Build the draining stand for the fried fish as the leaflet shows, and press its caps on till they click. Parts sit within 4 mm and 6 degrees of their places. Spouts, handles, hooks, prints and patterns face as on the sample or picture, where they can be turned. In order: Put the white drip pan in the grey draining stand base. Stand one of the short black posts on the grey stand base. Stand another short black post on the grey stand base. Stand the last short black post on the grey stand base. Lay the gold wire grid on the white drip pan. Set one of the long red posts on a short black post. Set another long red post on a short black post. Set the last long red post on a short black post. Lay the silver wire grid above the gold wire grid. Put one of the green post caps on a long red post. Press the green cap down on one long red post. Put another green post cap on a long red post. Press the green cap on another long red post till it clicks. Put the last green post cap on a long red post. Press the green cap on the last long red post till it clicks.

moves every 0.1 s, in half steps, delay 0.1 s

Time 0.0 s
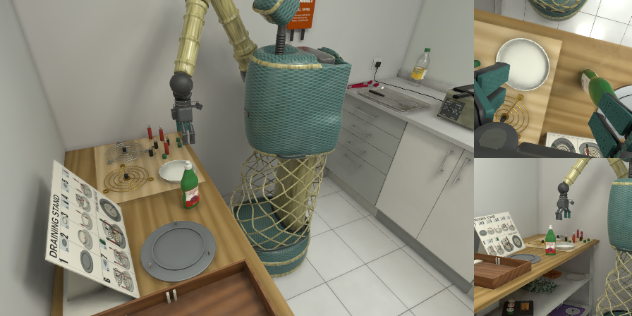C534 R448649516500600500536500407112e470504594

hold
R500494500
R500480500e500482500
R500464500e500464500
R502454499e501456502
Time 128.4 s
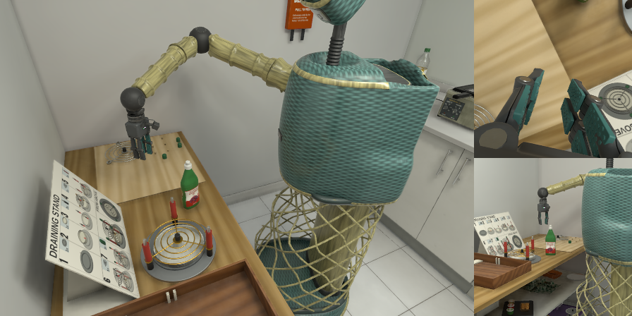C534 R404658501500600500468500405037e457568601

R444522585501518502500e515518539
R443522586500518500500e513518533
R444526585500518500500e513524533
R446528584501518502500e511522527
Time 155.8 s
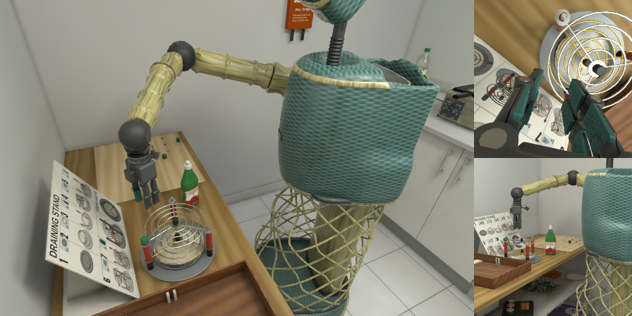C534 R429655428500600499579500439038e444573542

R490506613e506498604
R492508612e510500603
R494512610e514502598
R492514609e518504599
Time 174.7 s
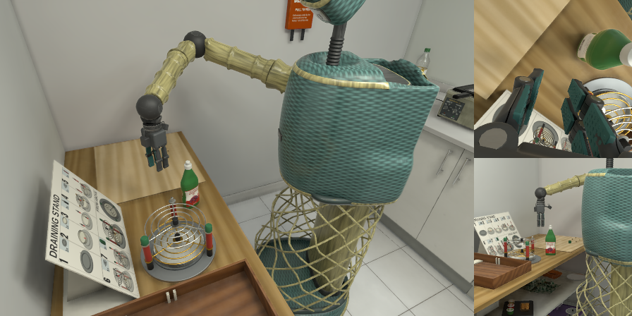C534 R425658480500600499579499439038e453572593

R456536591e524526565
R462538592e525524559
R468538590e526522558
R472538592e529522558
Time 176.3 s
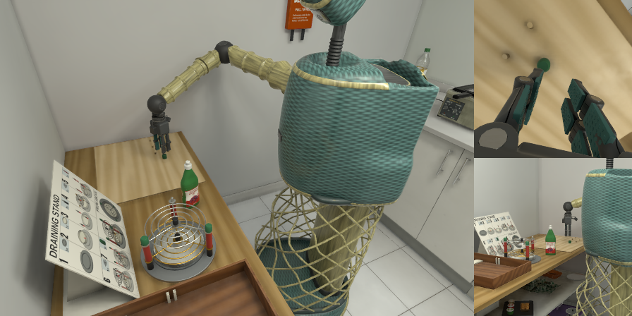C534 R408689561500600499579499439038e485591644

R496506518
hold
R498500501
hold
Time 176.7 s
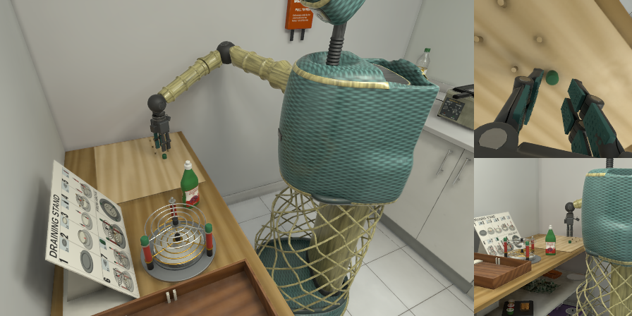C534 R407690566500600499579499439038e486591646

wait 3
R500498497
R501498494
R502498499
hold
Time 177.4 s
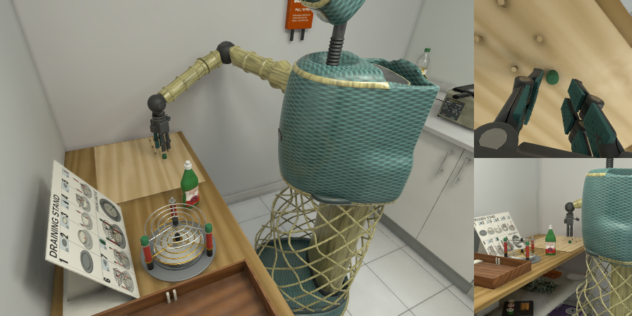C534 R407690566500600499579500439038e486591645

R502500499
hold
R500504500
R500512500
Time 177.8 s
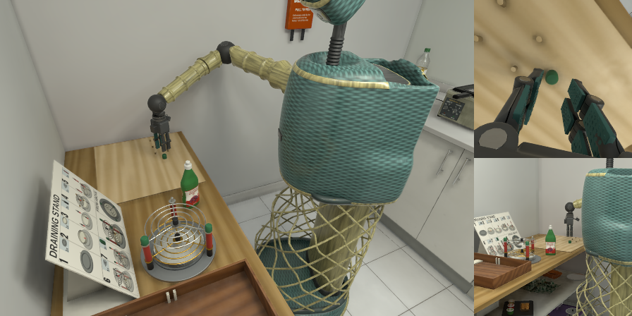C534 R407690566500600499579500439038e486591646

R500528500
R500544500
R500550500e488524491
R500546500e490526493
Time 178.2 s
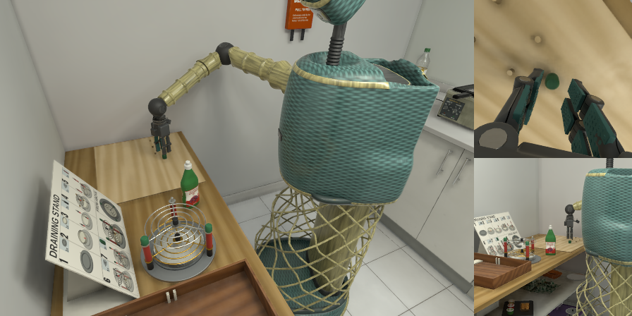C534 R407696566500600499579499439038e485593645

R502534499
R502522499
R502514499
hold
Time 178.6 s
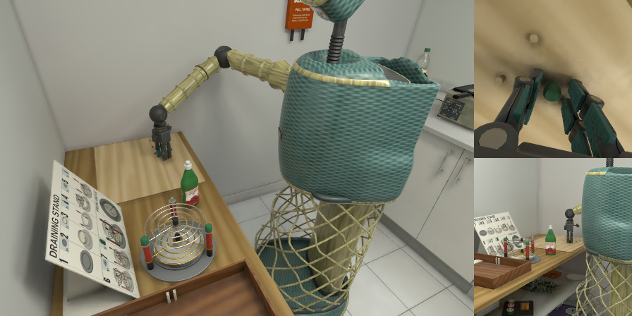C534 R407704566500600499579499439038e483597644

hold
R500498500500500500462
hold
hold
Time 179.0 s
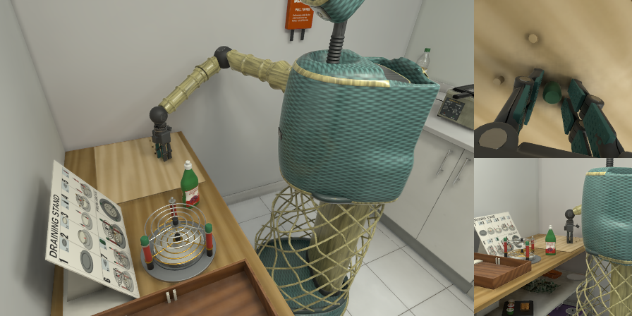C534 R407705566500600499579500439033e483597643

hold
hold
hold
R502488499
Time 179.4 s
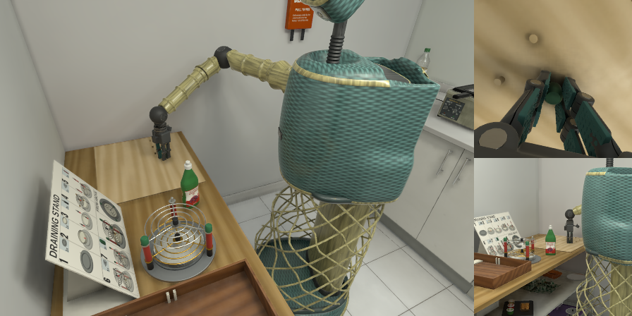C534 R407705566500600499579500439019e483597643

R502478496
R502472483
R505470466
R509466443502502499500e481486482
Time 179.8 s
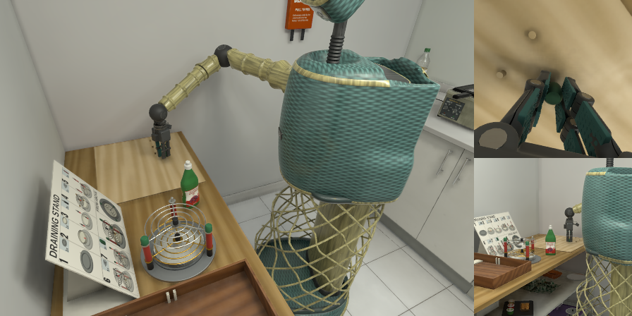C534 R407700564500600499579500439019e483595643

R516460422502506499500e471484472
R519458410500510500500e465484464
R522456403500514500500e463478458
R522458400500516500500e460480455
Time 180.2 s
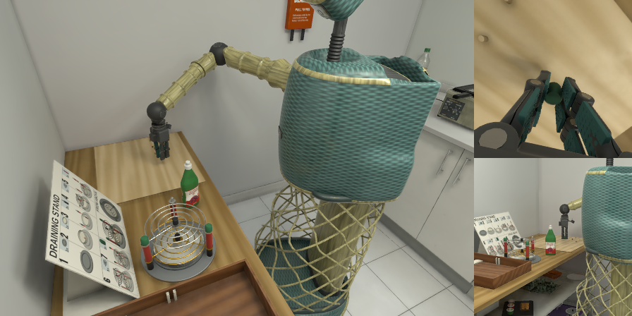C534 R411692547500600500575500434019e478591638

R521456399500516500500e460480450
R523458397499518498500e458476444
R524464399499518498500e459482443
R523460397500518500500e458480439
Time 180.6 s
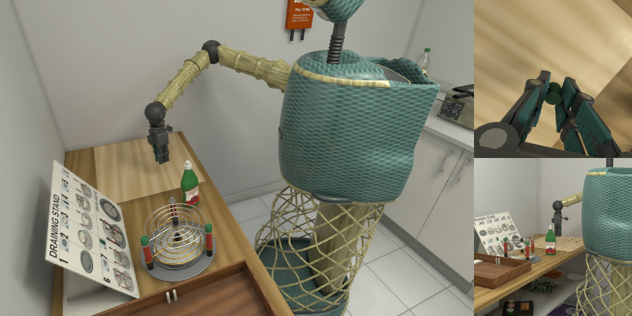C534 R416683525500600500566500425019e469587627

R527466399500518500500e461482439
R527466399500518500500e462478433
R528466398500518500500e464478432
R529464400500518500500e466478428
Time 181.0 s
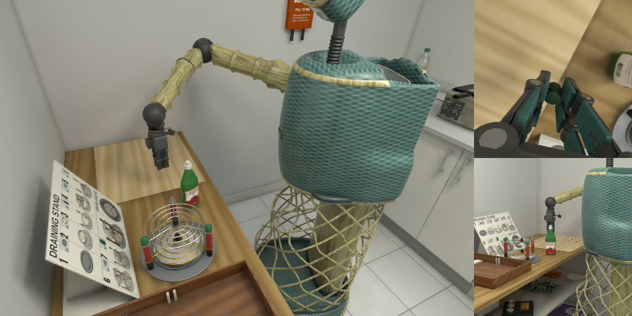C534 R421675502500600501555500416019e460582612

R529464400497518500500e467482424
R531464401497518500500e472478426
R533464402500518500500e472478421
R535462401500518500500e475478414
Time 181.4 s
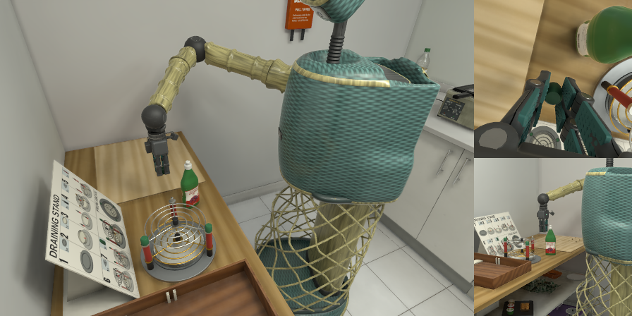C534 R428667481500600500542500409019e452577595

R533464402500516500500e479478416
R531468409498512501500e483482425
R530476417497508500500e487484430
R525486433e490492440
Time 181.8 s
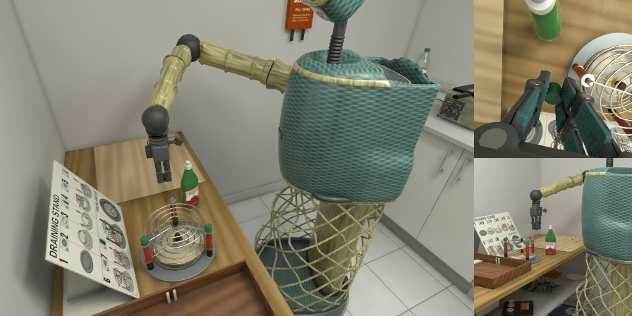C534 R435660460500600500532500405019e447572577

R517490447e492498453
R512494463500500500500e495500466
R506498478
R503500488
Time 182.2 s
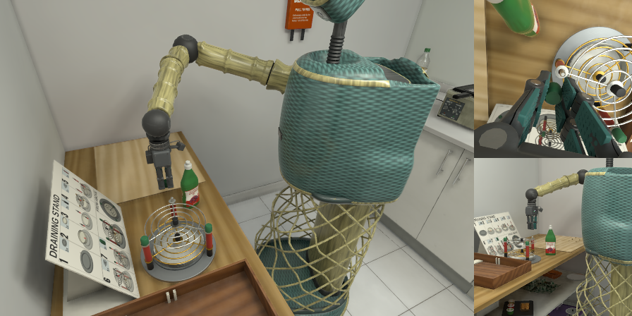C534 R439658449500600500532500405019e446571566

R500500497
R500500503
hold
hold
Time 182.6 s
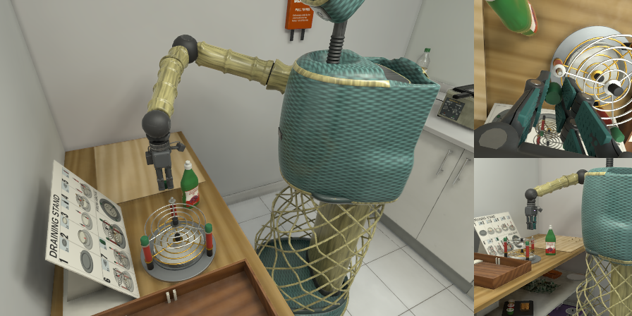C534 R439658449500600500532500405019e445571564

hold
R504508499
R510518497
R519532495e495516494
R521542494e494522492
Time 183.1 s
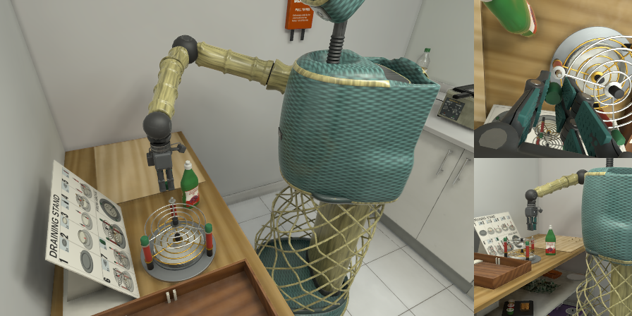C534 R440660449500600500531500405019e445571564

R515542496e494524492
R506536498
R502534499
R502532499
